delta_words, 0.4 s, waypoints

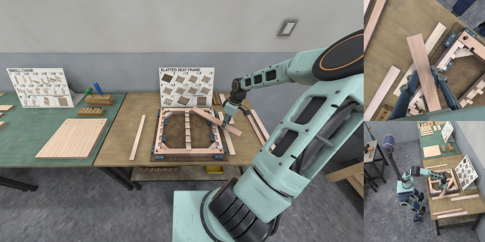R 275 587 489, 0 100 0, -65 1 -76, 41. Base. Head 0 49. Camera 688, 0 75 66, 100 0 0

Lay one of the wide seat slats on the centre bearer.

R left 96 away 27 tipaway 1 ccw 25 close 9 B500500500 E500499
